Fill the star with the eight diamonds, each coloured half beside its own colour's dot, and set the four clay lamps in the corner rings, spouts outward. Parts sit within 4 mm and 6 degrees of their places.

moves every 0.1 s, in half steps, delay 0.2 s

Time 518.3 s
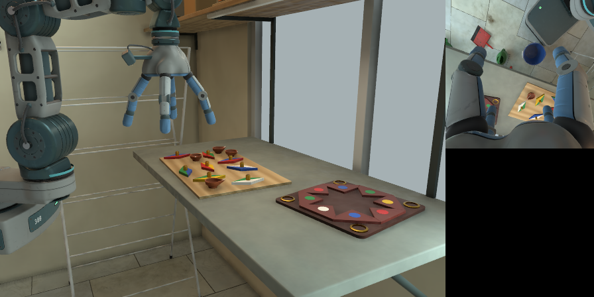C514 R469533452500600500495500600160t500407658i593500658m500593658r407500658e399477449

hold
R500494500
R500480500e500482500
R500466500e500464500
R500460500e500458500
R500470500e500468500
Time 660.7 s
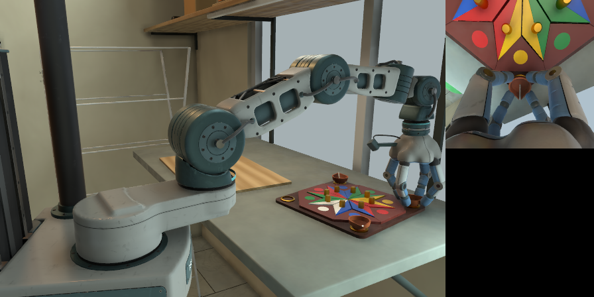C514 R616586461505600498581497559040t500471657i530500657m500530657r470500657e547512435

R500492500t500495500i505500500m500505500r495500500
R500490500t500493500i506500500m500506500r494500500
R500492500t500495500i503500500m500504500r496500500
Rt500498500
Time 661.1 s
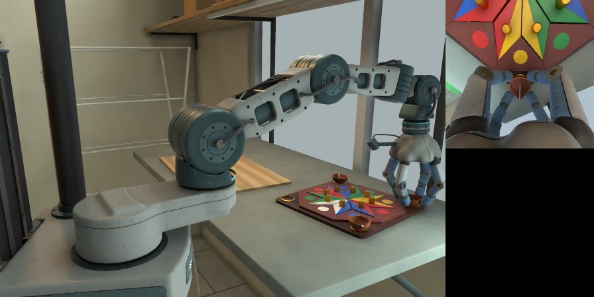C514 R616585461505600498581497559047t500467657i533500657m500533657r467500657e547512435

hold
hold
R500490500
R498480501
R490468506
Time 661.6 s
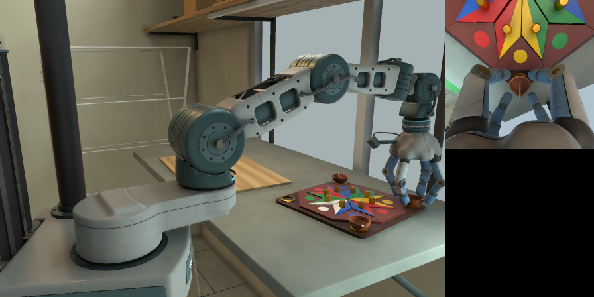C514 R616584461505600498581497559055t500463657i537500657m500537658r463500657e547511435

R479464515501498502500
R461468531
R441476546503498501500
R418486562503496501500e441440530
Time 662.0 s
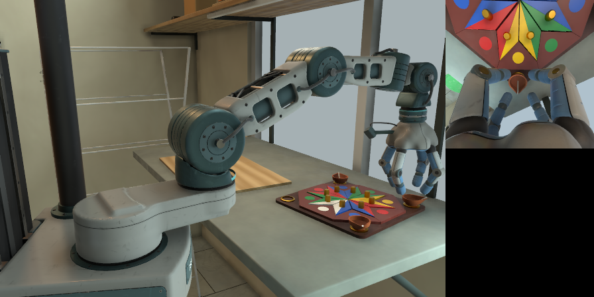C514 R613578464505600499581497559055t500463657i537500657m500537658r463500657e545508435

R406494572504496502500e434446534
R402498577504496502500e434454534
R402500574504496502500
R401500575504496502500
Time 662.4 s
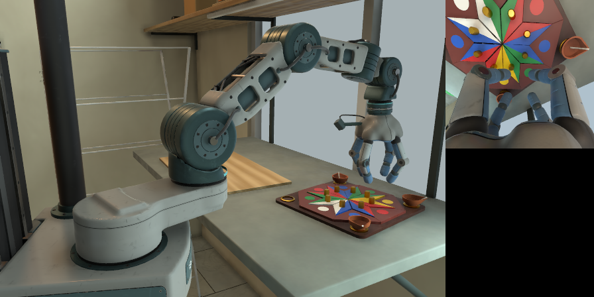C514 R596575477504600501579496561055t500463657i537500657m500537658r463500657e534497441

R402498577504496502500
R402498577504494502500
R401500575504494502500
R401500575506496501500
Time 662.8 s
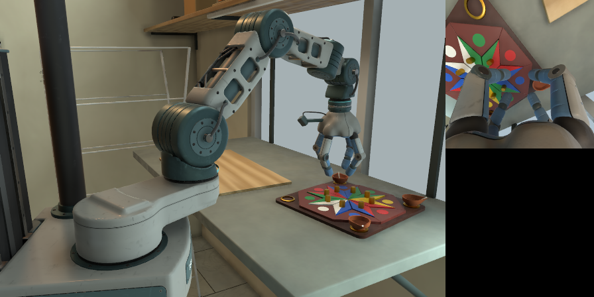C514 R576575494504600504577495563055t500463657i537500657m500537658r463500657e521489447

R402500577506496501500
R402500577
R402500577503496501500
R402500577504494502500
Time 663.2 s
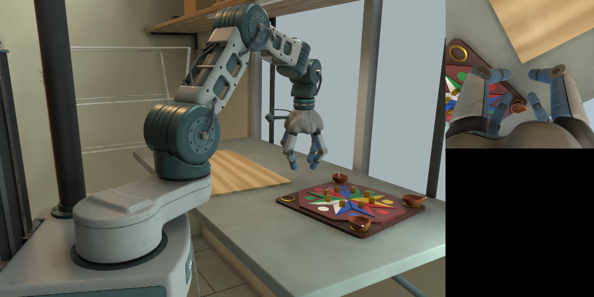C514 R555575510503600508575493566055t500463657i537500657m500537658r463500657e509486454

R402498574506494501500
R402498574506496501500
R401500575506496501500
R402500577503496501500
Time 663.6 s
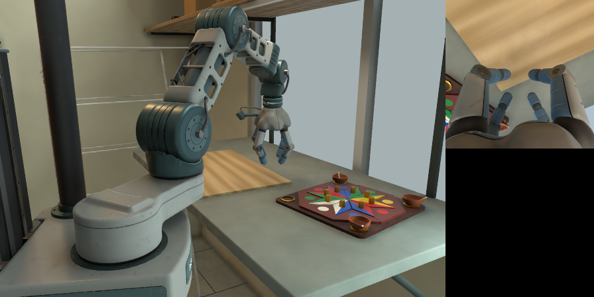C514 R535575526502599510573492568055t500463657i537500657m500537658r463500657e499486461

R402500577503496501500
R402500577506494501500
R402500577506494501500
R404500576506496501500
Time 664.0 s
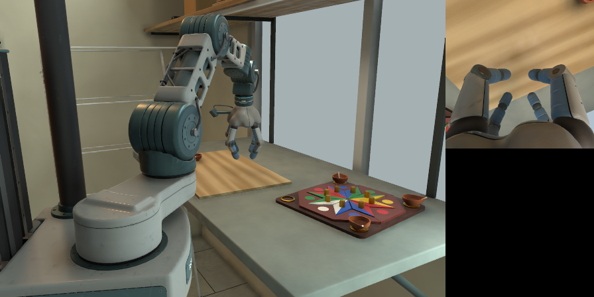C514 R514575543501599512571491570055t500463657i537500657m500537658r463500657e489488469

R401500575504496500500
R402500574504496500500
R402500574506496501500
R416500566506496501500
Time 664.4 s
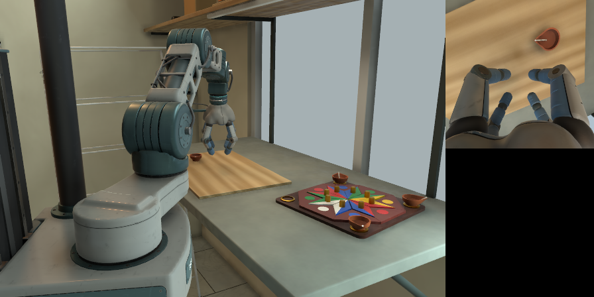C514 R493575559500599515569489572055t500463657i537500657m500537658r463500657e480495479

R430500555504496500500
R451506539
R471514525503498501500
R488518512
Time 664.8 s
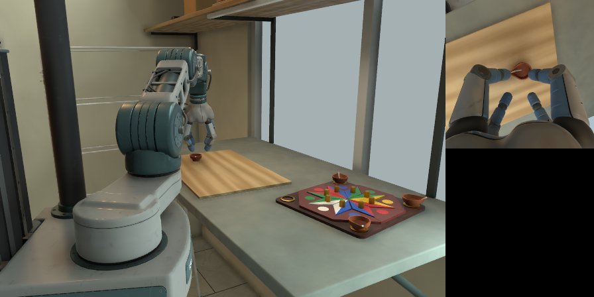C514 R476575572500598518567487573055t500463657i537500657m500537658r463500657e470506488

R498518504
R500514500
R500510500
hold
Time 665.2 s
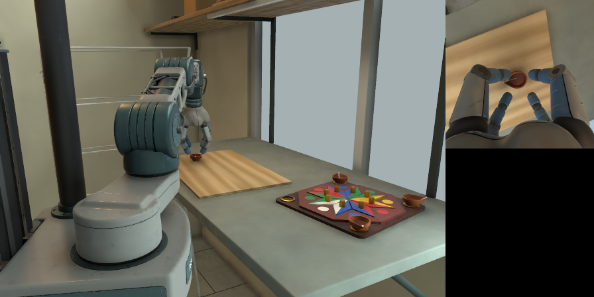C514 R474579575499598519567487573055t500463657i537500657m500537658r463500657e468511491

hold
hold
R500512500500502500500
R500524500500504500500
R499528498
